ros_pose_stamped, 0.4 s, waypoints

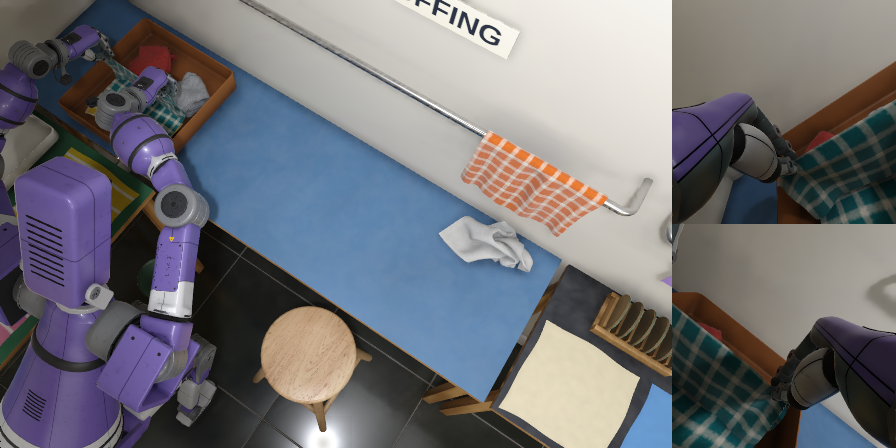R 666 223 920, 36 3 -93, 93 8 36, 0, tips 14 38 124, 21 49 125, 6 51 126, -13 47 122. L 683 422 921, 36 -3 -93, -93 8 -36, 0, tips 16 -39 125, 21 -52 126, 6 -48 125, -13 -47 122. Base. Camera 159 -567 2126, 31 17 -93, 49 -87 1
right_pose: {position: {x: 0.6661, y: 0.2230, z: 0.9201}, orientation: {x: 0.664, y: 0.725, z: 0.134, w: 0.124}}
right_gripper: {position: 0.0000}
right_thumb: {thumb_x: 0.0144, thumb_y: 0.0379, thumb_z: 0.1245}
right_index: {index_x: 0.0214, index_y: 0.0492, index_z: 0.1253}
right_middle: {middle_x: 0.0059, middle_y: 0.0507, middle_z: 0.1261}
right_ring: {ring_x: -0.0127, ring_y: 0.0470, ring_z: 0.1218}
left_pose: {position: {x: 0.6829, y: 0.4217, z: 0.9206}, orientation: {x: -0.666, y: 0.723, z: -0.133, w: 0.125}}
left_gripper: {position: 0.0000}
left_thumb: {thumb_x: 0.0164, thumb_y: -0.0390, thumb_z: 0.1250}
left_index: {index_x: 0.0215, index_y: -0.0518, index_z: 0.1261}
left_middle: {middle_x: 0.0057, middle_y: -0.0484, middle_z: 0.1254}
left_ring: {ring_x: -0.0129, ring_y: -0.0472, ring_z: 0.1217}
base: {forward: 0.0000, left: 0.0000, turn_left: 0.000}

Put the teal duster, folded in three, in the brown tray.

right_pose: {position: {x: 0.6406, y: 0.2238, z: 0.9036}, orientation: {x: 0.671, y: 0.729, z: 0.100, w: 0.093}}
right_thumb: {thumb_x: 0.0200, thumb_y: 0.0756, thumb_z: 0.1037}
right_index: {index_x: 0.0183, index_y: 0.0261, index_z: 0.1134}
right_middle: {middle_x: 0.0049, middle_y: 0.0374, middle_z: 0.1190}
right_ring: {ring_x: -0.0127, ring_y: 0.0469, ring_z: 0.1218}
left_pose: {position: {x: 0.6575, y: 0.4233, z: 0.9042}, orientation: {x: -0.671, y: 0.729, z: -0.105, w: 0.091}}
left_thumb: {thumb_x: 0.0203, thumb_y: -0.0783, thumb_z: 0.1032}
left_index: {index_x: 0.0184, index_y: -0.0262, index_z: 0.1132}
left_middle: {middle_x: 0.0048, middle_y: -0.0361, middle_z: 0.1182}
